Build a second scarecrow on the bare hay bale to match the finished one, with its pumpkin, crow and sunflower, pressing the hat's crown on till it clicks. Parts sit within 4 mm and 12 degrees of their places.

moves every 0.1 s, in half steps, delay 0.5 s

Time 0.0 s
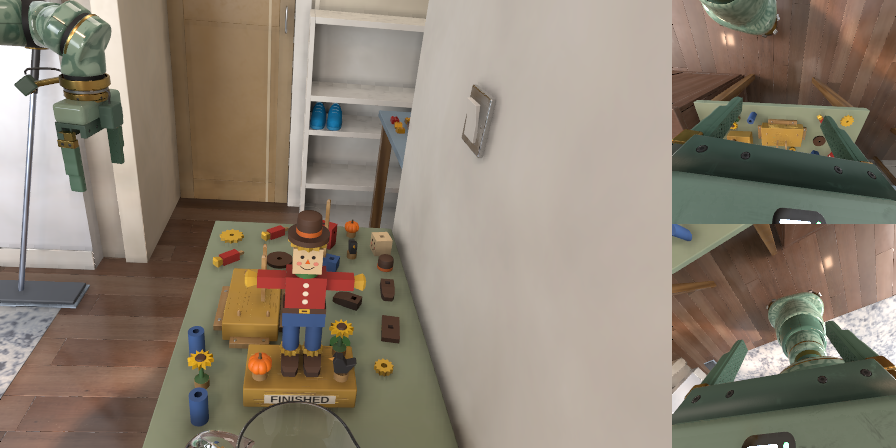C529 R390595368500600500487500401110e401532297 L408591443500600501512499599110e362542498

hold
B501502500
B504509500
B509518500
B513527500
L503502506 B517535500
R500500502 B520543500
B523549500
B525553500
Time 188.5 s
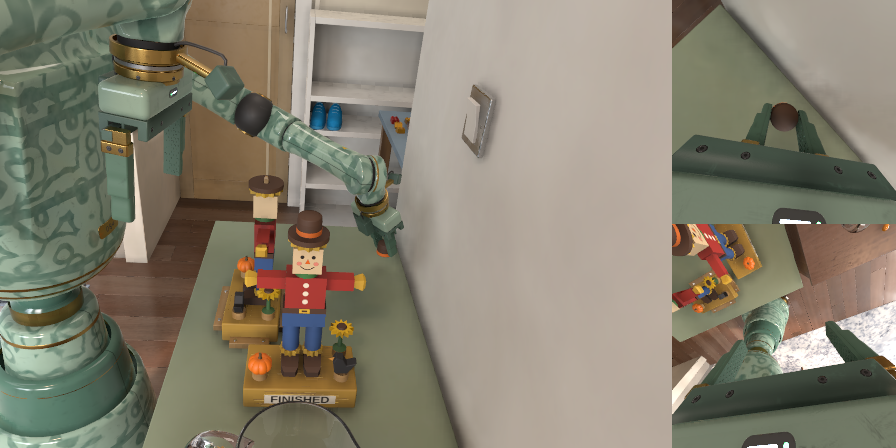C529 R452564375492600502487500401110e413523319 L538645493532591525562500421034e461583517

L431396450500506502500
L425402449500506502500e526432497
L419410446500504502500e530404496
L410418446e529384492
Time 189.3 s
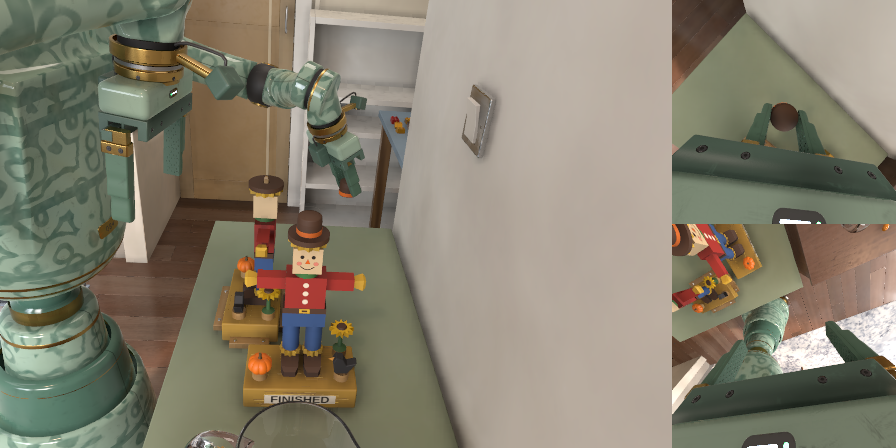C529 R452564375492600502487500401110e413523319 L510598471535591522555499416034e467563525

L407474440502500502500
L424492445
L449504459e500488447
L470510473
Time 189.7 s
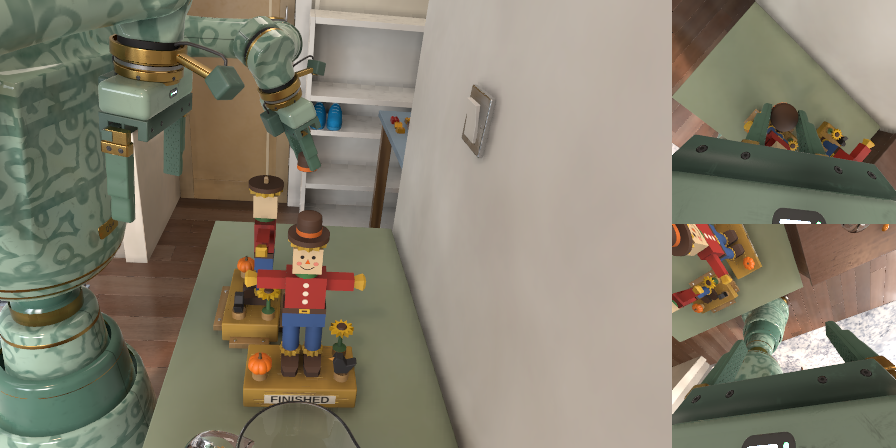C529 R452564375492600501487500401110e413523319 L491585461535591521554499416034e470545521

L487508486
hold
hold
L498498500
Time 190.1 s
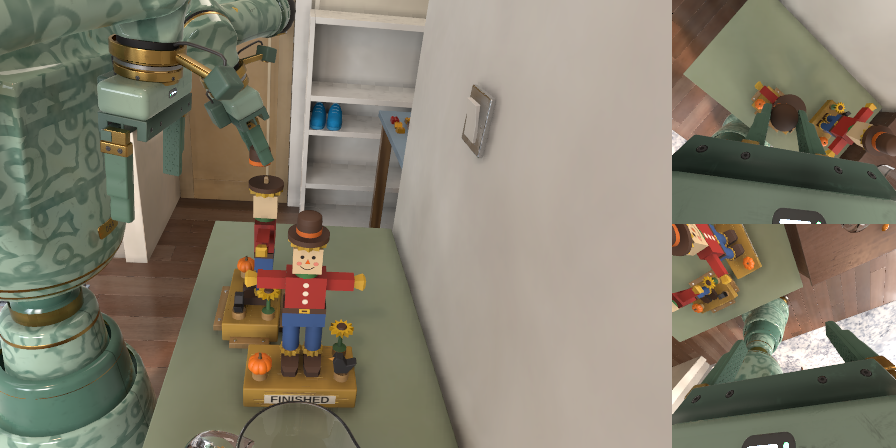C529 R452564375492600502487500401110e413523319 L472580447535591522554500416034e470529505

L500500500
L513502504
L526504507
L530506507
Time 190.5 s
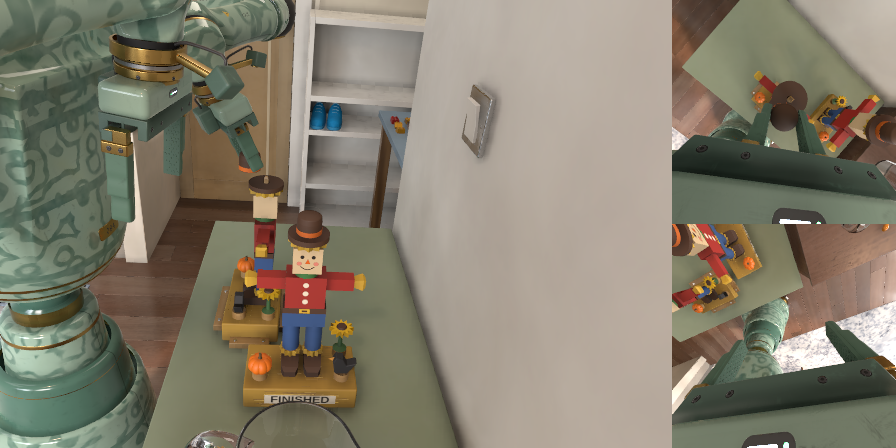C529 R452564375492600502487500401110e413523319 L471582446534591522554500416034e470529503

L525510505
L515512503
L504516501
L500516500
L498516500498500500500
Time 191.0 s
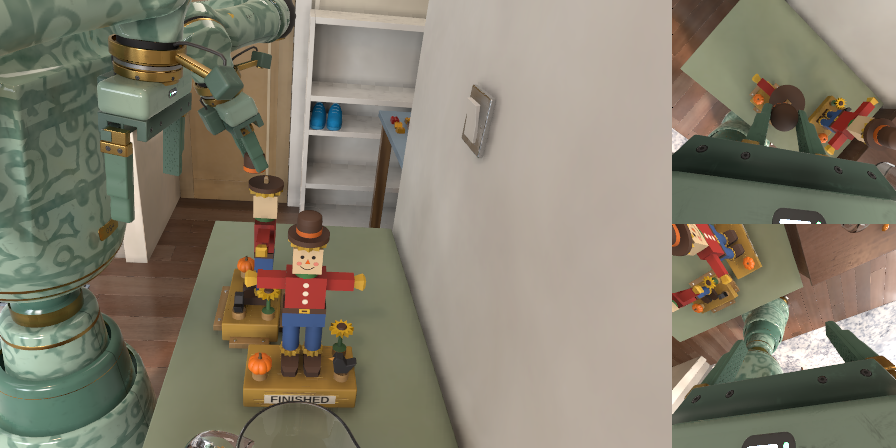C529 R452564375492600502487501401110e413523319 L474582446534591522554500416034e471531504

L498516500
L498514500
L498510500
L498510500
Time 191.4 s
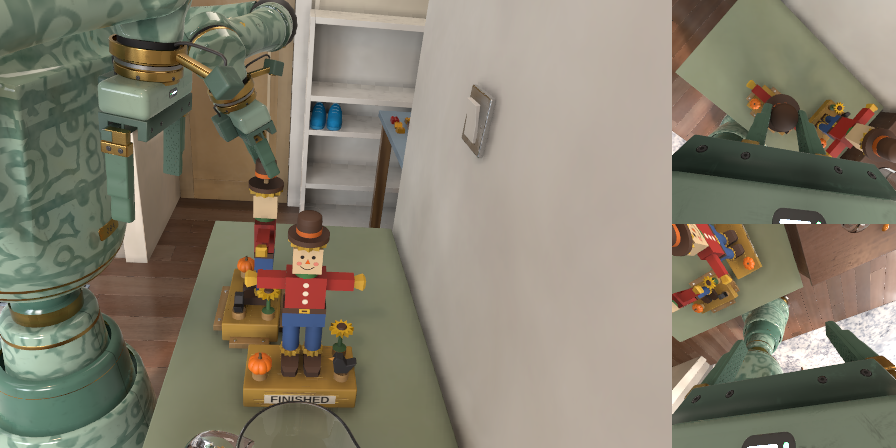C529 R452564375492600502487500401110e413523319 L477586447534591522554500416034e471535505

hold
hold
L500506500
L500502500
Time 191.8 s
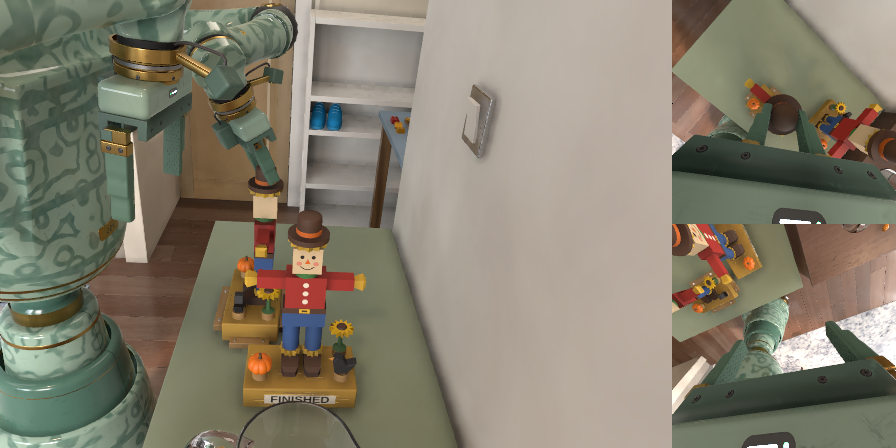C529 R452564375492600502487500401110e413523319 L477588447535591522554499416034e472537506

L500500500
L498496500
hold
hold
hold
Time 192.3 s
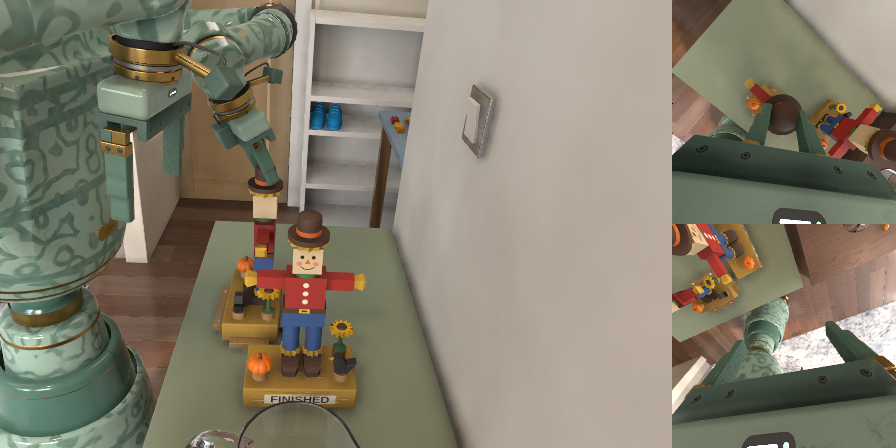C529 R452564375492600502487500401110e413523319 L477588447535591522554499416034e472537506

hold
L500500500500500500511
hold
L498500500
hold
L498498498
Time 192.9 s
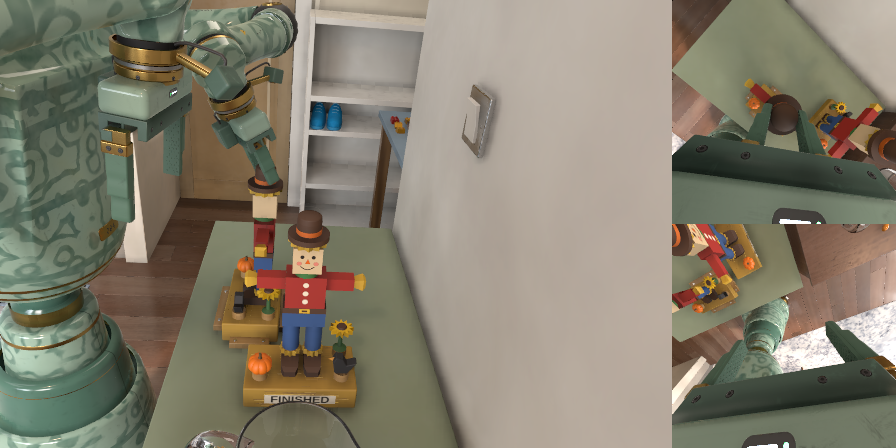C529 R452564375492600502487500401110e413523319 L477588447534592521554500416034e472536506

L493488497
L489472494
L484450489e493460487
L483434487502500500513e489446486
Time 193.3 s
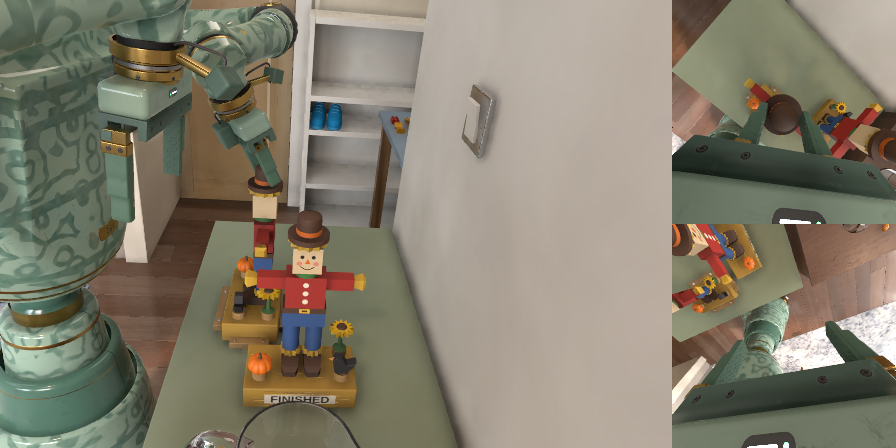C529 R452564375492600502487500401110e413523319 L477588447534592522554500416045e472537506

L491432487
L500438490500500500503
L507460495
L510476500500500500508
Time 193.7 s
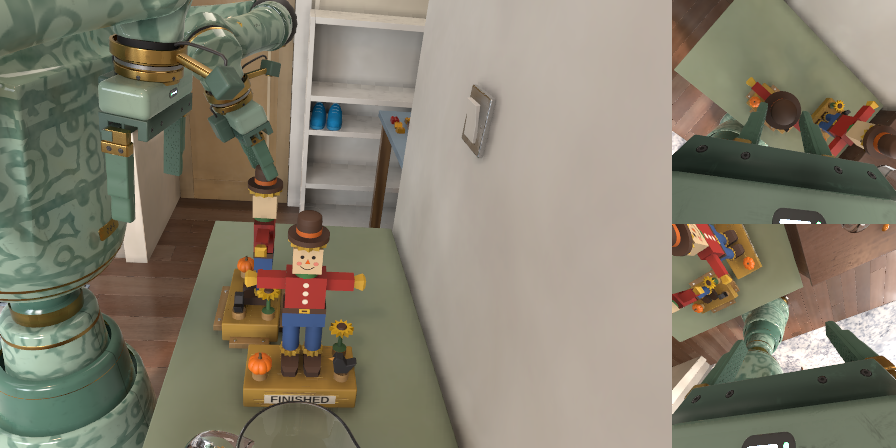C529 R452564375492600502487500401110e413523319 L476583446534592521554500416045e471534505

L510480500
L514472499500498500513
L520460498e485462499
L526452497500500498503e482456501
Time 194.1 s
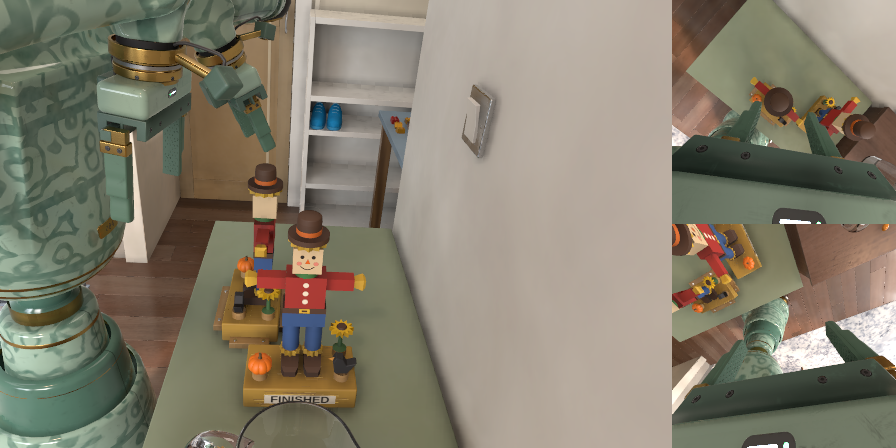C529 R452564375492600502487500401110e413523319 L475569443534591522554500416061e468522502

L518462497
L510476498500500500508
L512478500
L516468499500500500517
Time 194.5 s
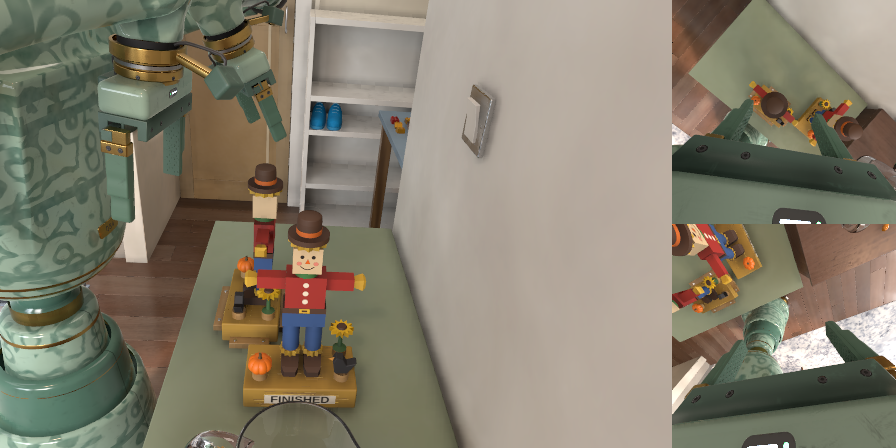C529 R452564375492600502487500401110e413523319 L478564443534592522555500416082e467519502

L526448497e482466493
L534434496e478460490
L530440496
L520460498
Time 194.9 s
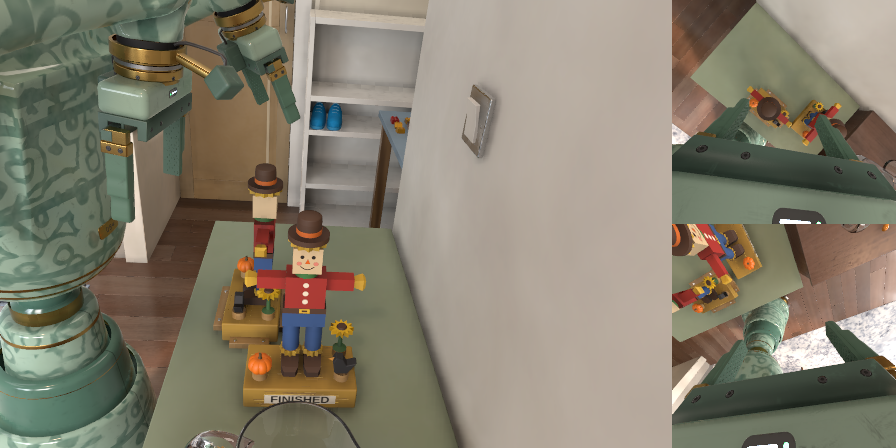C529 R452564375492600502487500401110e413523319 L482556443534592522554500416093e464511502

L510482500
hold
L500498500
hold
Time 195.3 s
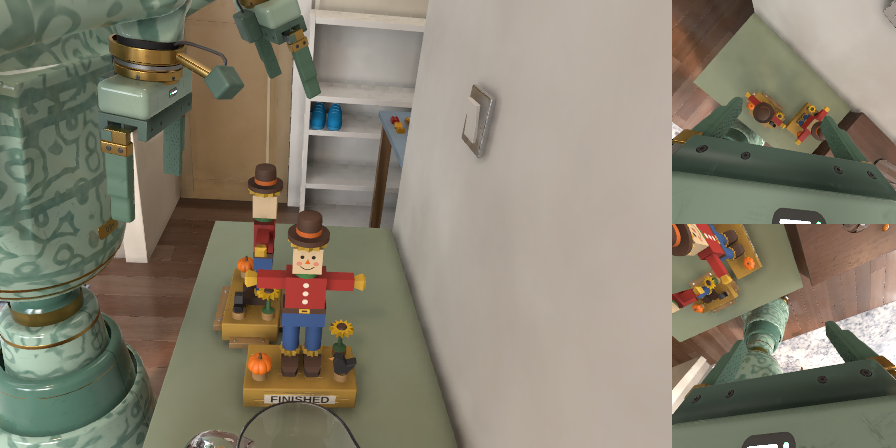C529 R452564375492600502487500401110e413523319 L488545442534592522554500416110e461506501

hold
L498500500
hold
hold
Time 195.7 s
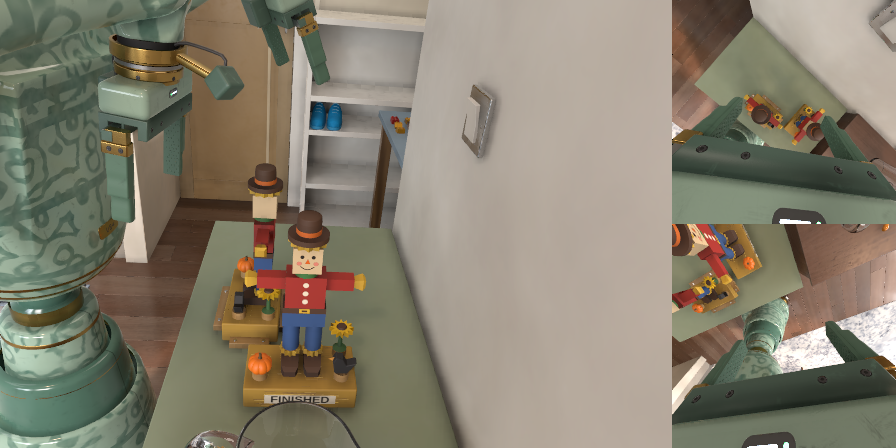C529 R452564375492600502487500401110e413523319 L490542442534592522554500416110e460504500

hold
hold
hold
hold
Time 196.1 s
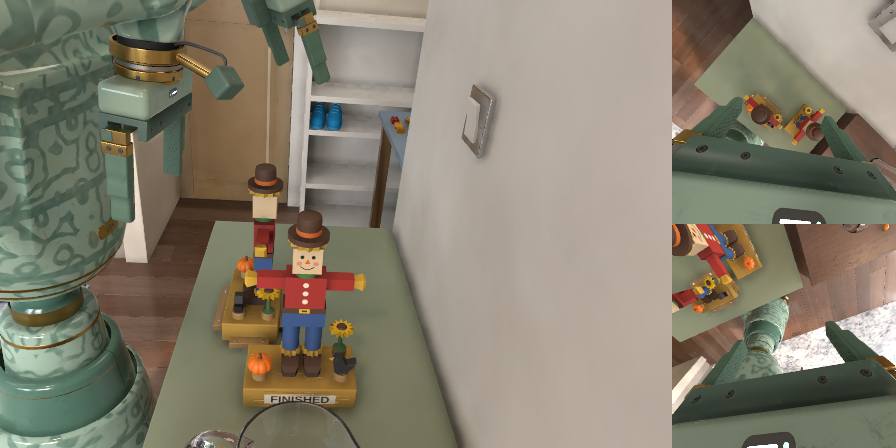C529 R452564375492600502487500401110e413523319 L490542442534592522554500416110e460504499

hold
hold
hold
hold
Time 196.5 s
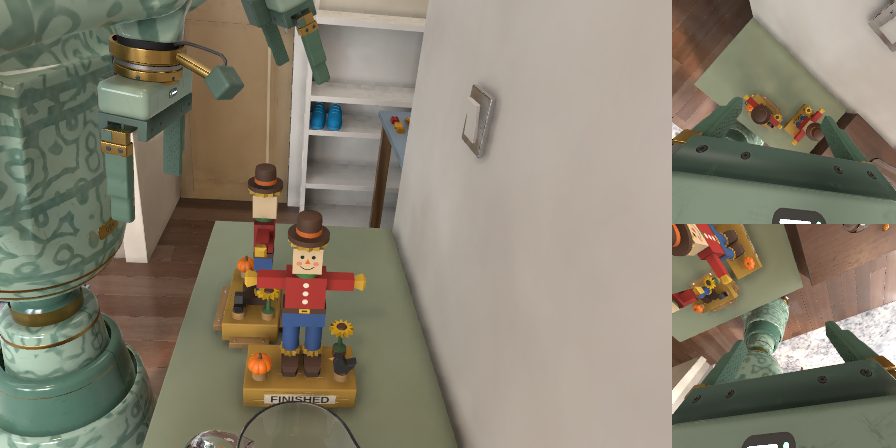C529 R452564375492600502487500401110e413523319 L490542442534592522554500416110e460504500

done
